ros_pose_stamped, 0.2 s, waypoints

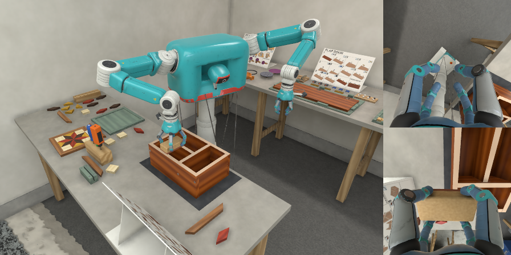R 353 -389 265, 0 0 -100, 50 87 0, 71, tips 0 -43 123, 41 0 122, 0 41 123, -39 0 122. L 380 242 274, 1 -1 -100, 100 -4 1, 42, tips 0 28 123, 27 0 123, 0 -27 123, -28 0 123. Base. Camera 1282 -778 967, -75 40 -52, 47 88 -2
right_pose: {position: {x: 0.3525, y: -0.3895, z: 0.2649}, orientation: {x: -0.257, y: -0.966, z: 0.002, w: 0.002}}
right_gripper: {position: 0.0710}
right_thumb: {thumb_x: 0.0000, thumb_y: -0.0431, thumb_z: 0.1226}
right_index: {index_x: 0.0411, index_y: 0.0000, index_z: 0.1225}
right_middle: {middle_x: 0.0000, middle_y: 0.0413, middle_z: 0.1226}
right_ring: {ring_x: -0.0392, ring_y: 0.0000, ring_z: 0.1223}
left_pose: {position: {x: 0.3795, y: 0.2417, z: 0.2743}, orientation: {x: 0.721, y: 0.693, z: 0.002, w: 0.006}}
left_gripper: {position: 0.0418}
left_thumb: {thumb_x: 0.0000, thumb_y: 0.0279, thumb_z: 0.1228}
left_index: {index_x: 0.0273, index_y: 0.0000, index_z: 0.1230}
left_middle: {middle_x: 0.0000, middle_y: -0.0274, middle_z: 0.1231}
left_ring: {ring_x: -0.0276, ring_y: 0.0000, ring_z: 0.1229}
base: {forward: 0.0000, left: 0.0000, turn_left: 0.000}

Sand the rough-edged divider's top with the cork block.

right_pose: {position: {x: 0.3528, y: -0.3904, z: 0.2657}, orientation: {x: -0.257, y: -0.966, z: 0.003, w: 0.002}}
right_gripper: {position: 0.0560}
right_thumb: {thumb_x: 0.0000, thumb_y: -0.0082, thumb_z: 0.1102}
right_index: {index_x: -0.0110, index_y: 0.0000, index_z: 0.0919}
right_middle: {middle_x: 0.0050, middle_y: -0.0097, middle_z: 0.0926}
right_ring: {ring_x: 0.0068, ring_y: 0.0000, ring_z: 0.0993}
left_pose: {position: {x: 0.3799, y: 0.2418, z: 0.2741}, orientation: {x: 0.721, y: 0.693, z: 0.002, w: 0.006}}
left_gripper: {position: 0.0417}
left_thumb: {thumb_x: 0.0000, thumb_y: 0.0272, thumb_z: 0.1228}
left_middle: {middle_x: 0.0000, middle_y: -0.0267, middle_z: 0.1230}
left_ring: {ring_x: -0.0280, ring_y: 0.0000, ring_z: 0.1228}
base: {forward: -0.0001, left: 0.0000, turn_left: 0.000}
